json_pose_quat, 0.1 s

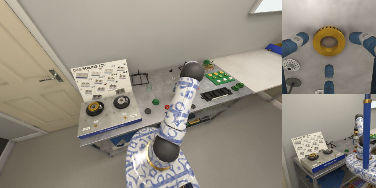R 451 -377 899, 0 0 -100, 48 88 0, 75, tips 0 -45 147, 39 23 147, -40 23 147. Base. Camera 13 127 1595, 61 -19 -77, -31 -95 0
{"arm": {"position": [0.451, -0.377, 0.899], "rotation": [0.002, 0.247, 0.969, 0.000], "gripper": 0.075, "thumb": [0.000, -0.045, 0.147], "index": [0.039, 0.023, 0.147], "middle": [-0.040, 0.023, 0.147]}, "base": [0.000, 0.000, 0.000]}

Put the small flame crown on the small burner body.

{"arm": {"position": [0.451, -0.377, 0.898], "gripper": 0.072, "thumb": [0.000, -0.045, 0.146], "index": [0.038, 0.022, 0.146], "middle": [-0.039, 0.022, 0.146]}}
